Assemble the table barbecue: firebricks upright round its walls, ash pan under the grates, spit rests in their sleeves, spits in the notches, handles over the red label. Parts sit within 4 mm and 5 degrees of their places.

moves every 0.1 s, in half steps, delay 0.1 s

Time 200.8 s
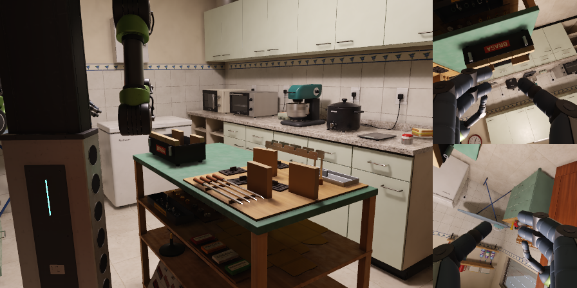C512 R402538640443560556455534418034t500474646i512525647m488525647e438534513 L362538642562560550463466586033t500526646i512475647m488475647e313534518

B500500454
B501500449
B501500445
B500500440
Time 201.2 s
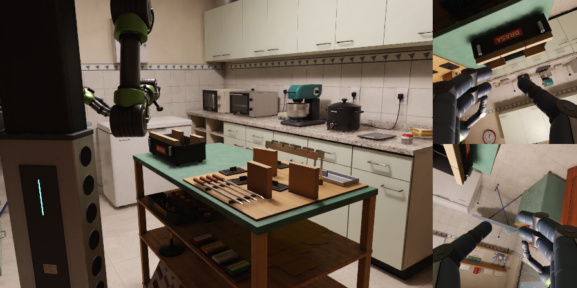C512 R417538636451560563444534425034t500474646i512525647m488525647e435534505 L377538643568560542475466591033t500526646i512475647m488475647e312534526

B500500436
B500500432
B500500429
B500500425
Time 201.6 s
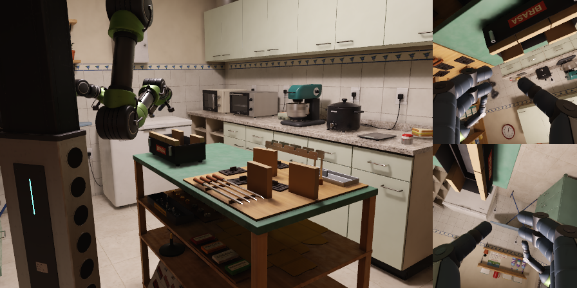C512 R435538627464560571431534436034t500474646i512525647m488525647e429534495 L398538641575560528492466594033t500526646i512475647m488475647e312534538

B501500422
B501500419
B500500417
B500500415
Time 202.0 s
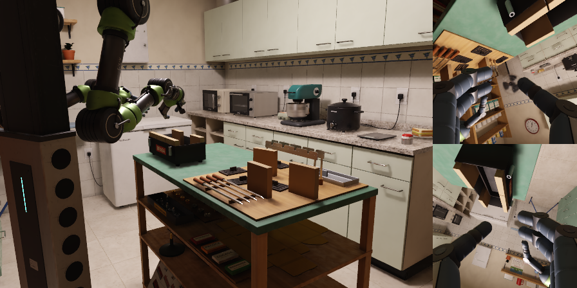C512 R455538611481560578418534453034t500474646i512525647m488525647e420534484 L422538634579560510514466593033t500526646i512475647m488475647e315534552

B500500413
B500500411
B500500410
B501500410
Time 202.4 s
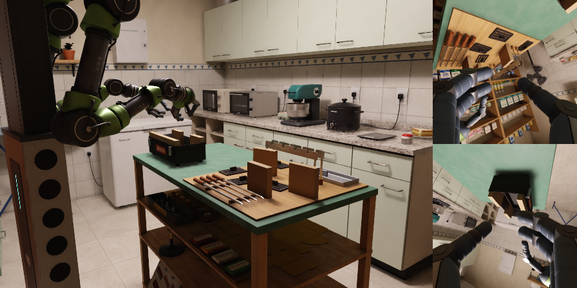C512 R473538589501560580409534475034t500474646i512525647m488525647e407534475 L446538619579560490536466587033t500526646i512475647m488475647e322534567

B501500409
B500500409
B500500410
B500500411
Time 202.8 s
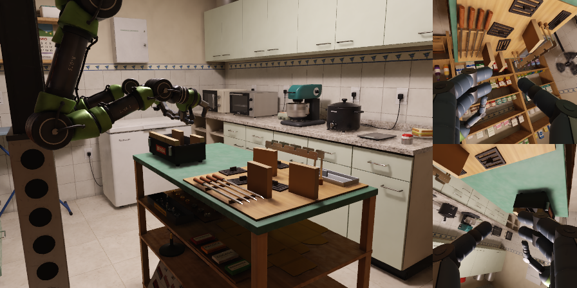C512 R484538562522560577406534500034t500474646i512525647m488525647e391534469 L467538599574560470558466574033t500526646i512475647m488475647e333534580

B501500411
B500500412
B500500414
B500500417
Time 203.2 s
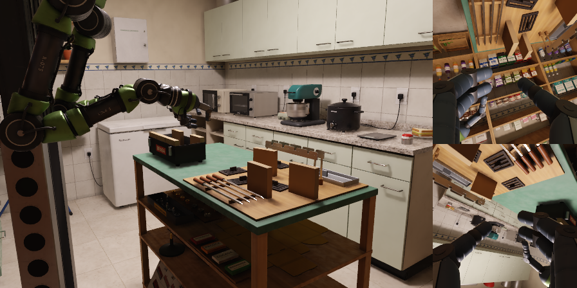C512 R488538534540560569409534524034t500474646i512525647m488525647e375534468 L480538574564560452575466557033t500526646i512475647m488475647e347534590

B501500419
B500500422
B500500425
B500500429
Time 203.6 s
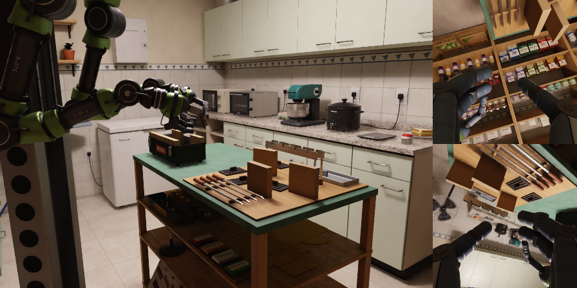C512 R486538508555560558417534544034t500474646i512525647m488525647e360534470 L487538549551560439586466539033t500526646i512475647m488475647e361534595

B501500432
B500500436
B500500440
B500500445
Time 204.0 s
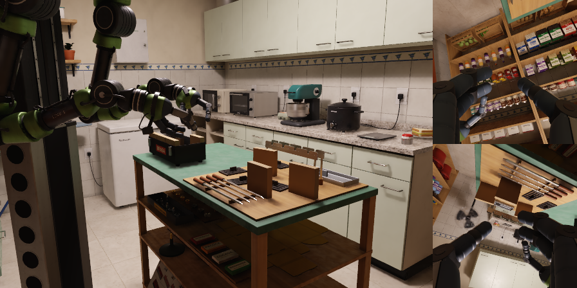C512 R479538488565560546427534559034t500474646i512525647m488525647e348534475 L488538527539560430592466521033t500526646i512475647m488475647e374534597

B501500449
B500500454
B500500459
B500500465
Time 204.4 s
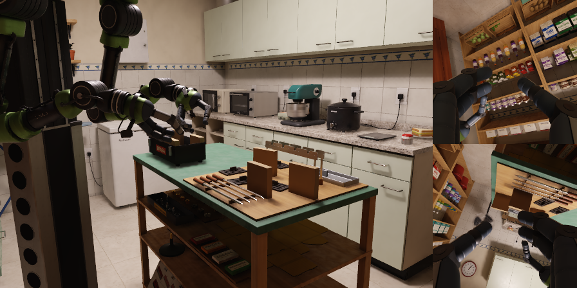C512 R472538474571560536436534569034t500474646i512525647m488525647e340534480 L487538511528560425594466508033t500526646i512475647m488475647e384534597

B500500470
B500500475
B500500480
B500500486
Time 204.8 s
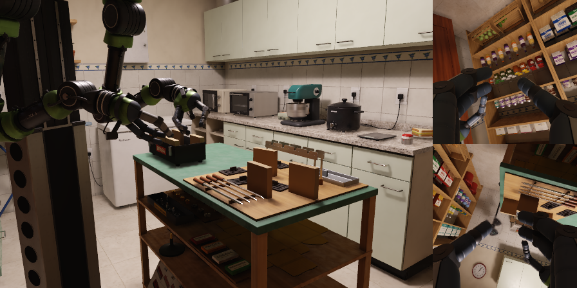C512 R467538466574560530442534574034t500474646i512525647m488525647e335534483 L484538502522560423594466500033t500526646i512475647m488475647e389534596

B500500492
hold
hold
hold
L537516506512492504500
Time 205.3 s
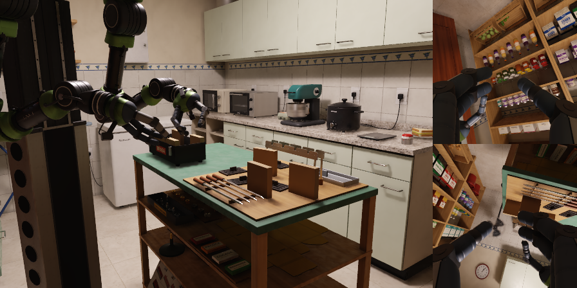C512 R465538464575560529444534575034t500474646i512525647m488525647e334534484 L484538500520560423594466498033t500526646i512475647m488475647e391534595

L578532514522482509500
L616538524531472514500
L632536533534468518500
L636526542535466518500
